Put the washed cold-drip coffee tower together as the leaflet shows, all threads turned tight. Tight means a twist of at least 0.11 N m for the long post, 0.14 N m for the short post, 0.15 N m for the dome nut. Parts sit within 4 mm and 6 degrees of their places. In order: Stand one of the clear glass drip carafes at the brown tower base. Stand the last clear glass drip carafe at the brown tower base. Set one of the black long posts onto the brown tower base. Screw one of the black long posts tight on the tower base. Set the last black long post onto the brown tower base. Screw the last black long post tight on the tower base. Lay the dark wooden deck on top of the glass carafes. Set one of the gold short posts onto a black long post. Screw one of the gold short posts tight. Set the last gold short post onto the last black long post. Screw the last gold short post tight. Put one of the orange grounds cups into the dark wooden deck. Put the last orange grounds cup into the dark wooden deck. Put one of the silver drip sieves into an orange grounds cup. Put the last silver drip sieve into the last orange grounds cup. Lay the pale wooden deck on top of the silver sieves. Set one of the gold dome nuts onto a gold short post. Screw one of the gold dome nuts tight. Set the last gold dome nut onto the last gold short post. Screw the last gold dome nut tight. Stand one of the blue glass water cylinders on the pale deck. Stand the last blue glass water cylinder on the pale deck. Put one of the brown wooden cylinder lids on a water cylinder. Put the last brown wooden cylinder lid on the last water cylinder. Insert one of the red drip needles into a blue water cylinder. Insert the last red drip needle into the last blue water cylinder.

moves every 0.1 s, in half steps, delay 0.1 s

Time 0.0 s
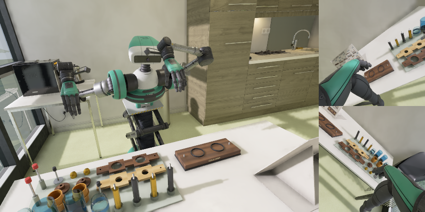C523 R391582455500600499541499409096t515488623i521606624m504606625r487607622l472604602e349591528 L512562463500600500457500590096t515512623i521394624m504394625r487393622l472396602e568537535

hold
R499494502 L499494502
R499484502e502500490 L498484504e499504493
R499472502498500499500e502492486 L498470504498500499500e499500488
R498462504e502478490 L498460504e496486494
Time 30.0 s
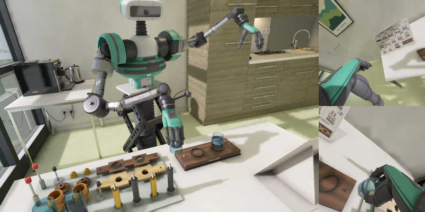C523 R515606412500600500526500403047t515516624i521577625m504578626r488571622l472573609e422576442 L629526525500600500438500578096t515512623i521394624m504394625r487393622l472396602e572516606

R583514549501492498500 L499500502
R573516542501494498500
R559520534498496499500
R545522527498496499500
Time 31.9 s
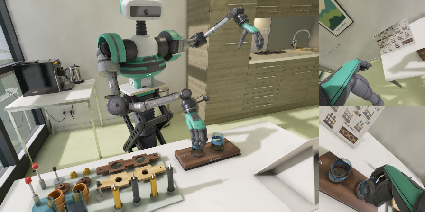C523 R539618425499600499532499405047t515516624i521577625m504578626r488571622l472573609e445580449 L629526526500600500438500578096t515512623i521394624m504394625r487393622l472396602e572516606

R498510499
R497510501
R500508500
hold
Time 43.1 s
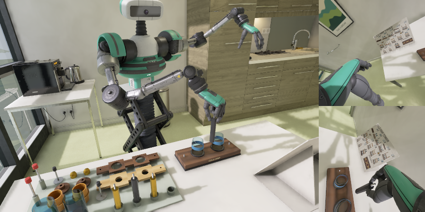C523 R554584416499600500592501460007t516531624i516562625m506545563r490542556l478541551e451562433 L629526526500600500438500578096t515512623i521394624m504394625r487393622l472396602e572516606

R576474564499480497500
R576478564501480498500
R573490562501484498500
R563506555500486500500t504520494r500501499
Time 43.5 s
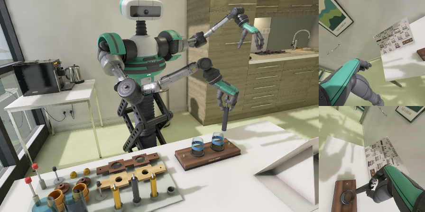C523 R571579431500600500597500474007t516531624i516562625m506545563r490542556l478541551e467557438 L629526526500600500438500578096t515512623i521394624m504394625r487393622l472396602e572516606

R539532535
R516556514
R501560503
R498548499
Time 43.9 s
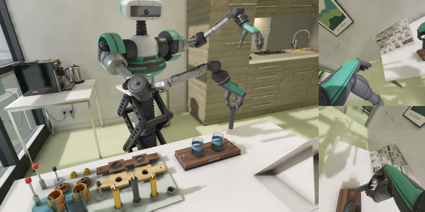C523 R581586439499600500598501480007t518531624i516562625m506545563r490543556l478541551e474557443 L629526526500600500438500578096t515512623i521394624m504394625r487393622l472396602e572516606

R498536499t501520493
R498524499
hold
R500502500
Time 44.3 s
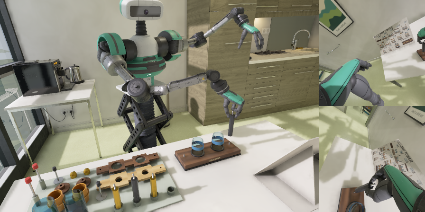C523 R580594439500600500598500480007t518531624i516562625m506545563r490543556l478541551e473560445 L629526526500600500438500578096t515512623i521394624m504394625r487393622l472396602e572516606

hold
hold
hold
Rt500520493
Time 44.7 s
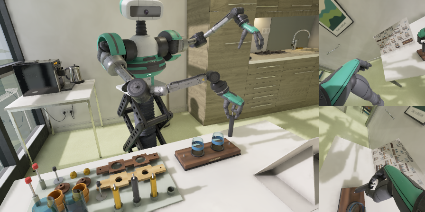C523 R580595439500600500598500480007t518531624i516562625m506545563r490543556l478541551e473560445 L629526526500600500438500578096t515512623i521394624m504394625r487393622l472396602e572516606

R498500499498500499500
R498506499496500500500
R498510499496500500500
R499510502
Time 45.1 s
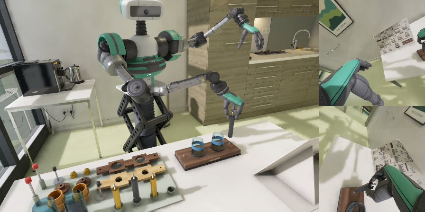C523 R580595438500600498598500480007t517531624i516562625m506545563r490543556l478541551e473561445 L629526526500600500438500578096t515512623i521394624m504394625r487393622l472396602e572516606

R500510500
R498510499
R498510499
R500510500
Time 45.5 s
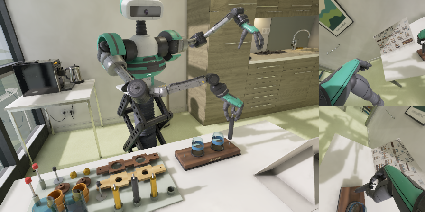C523 R580598438500600498598500480007t517531624i516562625m506545563r490543556l478541551e472561445 L629526526500600500438500578096t515512623i521394624m504394625r487393622l472396602e572516606

R499510502
R499510502
R500510500
R500510500
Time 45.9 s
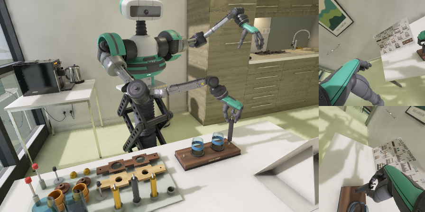C523 R580601438500600498598500480007t517531624i516562625m506545563r490543556l478541551e472562446 L629526526500600500438500578096t515512623i521394624m504394625r487393622l472396602e572516606

R500508500
R500508500
R499510502
R499512502
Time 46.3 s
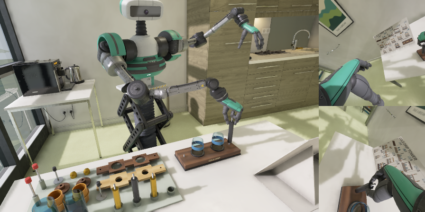C523 R580603438500600498598500480007t517531624i516562625m506545563r490543556l478541551e472563446 L629526526500600500438500578096t515512623i521394624m504394625r487393622l472396602e572516606

R500510500e497498497
R498508499
R498504499
Rt500519493
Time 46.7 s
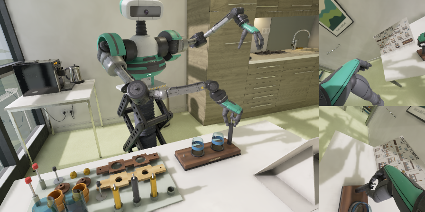C523 R580605438500600498598500480007t517531624i516562626m506545563r490543556l478541551e472563446 L629526526500600500438500578096t515512623i521394624m504394625r487393622l472396602e572516606

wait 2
Rt501509497i501491497m500500501r500500501l500500501
Rt500496500i500504500m500500502r500499502l500499502
Rt499495500i502505500m500500503
Rt494497500i506503500r500499502l501499502
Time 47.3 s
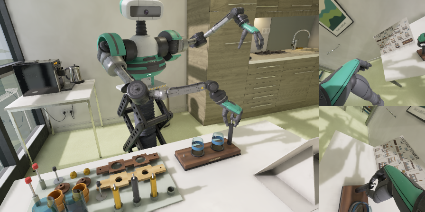C523 R580606439500600498598500480010t517529624i516564625m506545564r490542557l478541552e472563446 L629526526500600500438500578096t515512623i521394624m504394625r487393622l472396602e572516606

Rt489501500i511498500m500500502r500500502
Rt486505500i512494500m500500502r500500502l501500502
Rt491507500i508493500
Rt500510500i501491499m500500502r500500501
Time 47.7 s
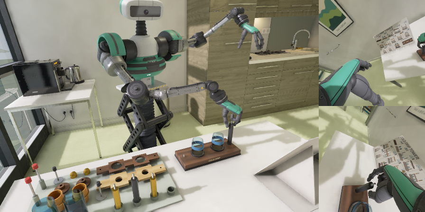C523 R580606438500600498598500480009t504530624i529563626m506545567r490542559l479540554e472563446 L629526526500600500438500578096t515512623i521394624m504394625r487393622l472396602e572516606

Rt509515498i494486496r500500501l500500501
Rt513517497i492483494
Rt514511498i493486495
hold
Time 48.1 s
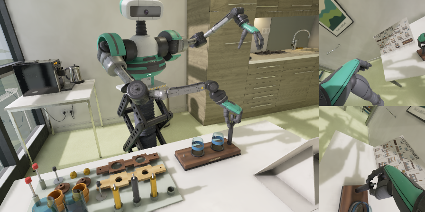C523 R580606439500600498598500480000t505537624i528557625m506545568r490542561l479540555e472563446 L629526526500600500438500578096t515512623i521394624m504394625r487393622l472396602e572516606

Rt514512497i493486494m500500501
R500500500t514513495i493485493r500500501
Rt514515494i493484493
Rl500500501
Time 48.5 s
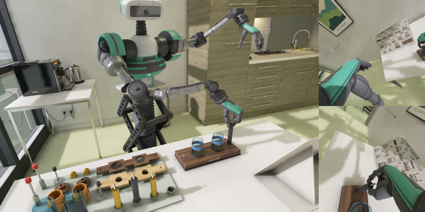C523 R580605438500600498598500480004t509533625i525560626m506545569r490542561l479540555e472563446 L629526526500600500438500578096t515512623i521394624m504394625r487393622l472396602e572516606

Rt512518493i495483493
Ri496482493
Rt509520493
Rt503500499i497501499
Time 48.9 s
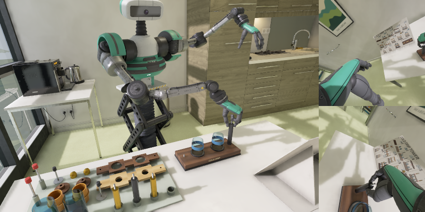C523 R580606438500600498598500480007t516531625i517562626m506545569r490542562l478540556e472563446 L629526526500600500438500578096t515512623i521394624m504394625r487393622l472396602e572516606

Rt501496500i499504500
Ri499504500
Rt496497500i504503500
Rt490500500i510500500
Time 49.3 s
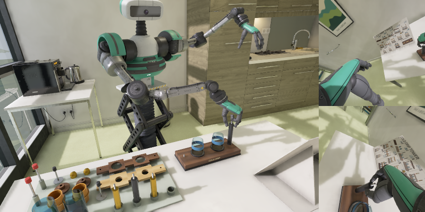C523 R580606438500600498598500480012t518528625i515566626m506545569r490542562l478540556e472563446 L629526526500600500438500578096t515512623i521394624m504394625r487393622l472396602e572516606

Rt485504500i513496500
Rt487507500i512494500
Rt495509499i504492499
Rt506513498i497487497
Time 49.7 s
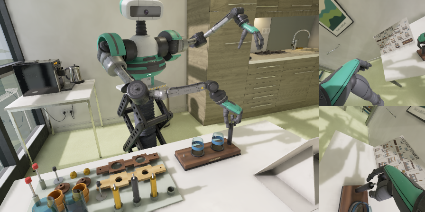C523 R580606438500600498598500480007t502532625i530562626m506545569r490542562l478540556e472563446 L629526526500600500438500578096t515512623i521394624m504394625r487393622l472396602e572516606

Rt512516497i492483495
Rt515511498
hold
Rt514512497i493486494
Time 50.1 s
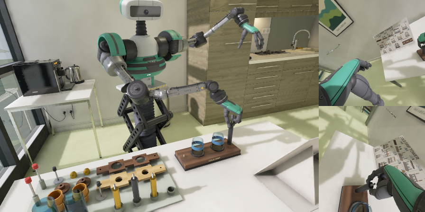C523 R580605438500600498598499480001t506536625i528558626m506545569r490542562l478540556e472563446 L629526526500600500438500578096t515512623i521394624m504394625r487393622l472396602e572516606

Rt514513496i493485493
Rt514514495i493485493
Rt514516494
Rt513517493i495483492
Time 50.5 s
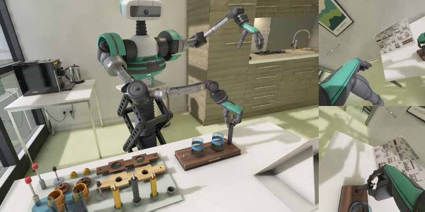C523 R580605438500600498598499480005t509533625i524560626m506545569r490542562l478540556e472563446 L629526526500600500438500578096t515512623i521394624m504394625r487393622l472396602e572516606

Rt511519493i496482493
hold
Rt504500500i496500500
Rt502497500i497502500
